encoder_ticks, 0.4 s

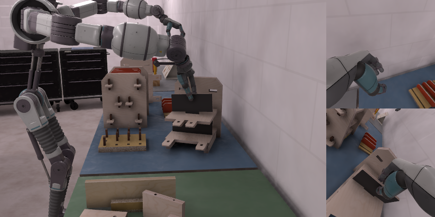R joints 95 64 -93 64 126 -57 -89, 779 -566 223, 26 -10 -96, 34 94 -1, 5, tips 22 45 153, 33 70 155, 9 70 155. L joints 129 60 -122 85 117 -38 22, 811 355 416, -1 -47 -88, -100 2 -1, 42, tips 21 -27 153, 34 -89 154, 9 -89 154. Torso joints 542. Base. Camera 549 -2011 565, 7 96 -26, 100 -7 -1
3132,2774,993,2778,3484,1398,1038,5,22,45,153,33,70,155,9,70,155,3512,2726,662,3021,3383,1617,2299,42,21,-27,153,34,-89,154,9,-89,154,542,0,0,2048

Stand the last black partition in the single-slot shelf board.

3118,2758,1008,2729,3522,1361,1014,0,24,57,149,32,64,152,9,64,152,3513,2726,661,3021,3382,1617,2299,42,21,-27,153,34,-89,154,10,-89,155,542,0,0,2048
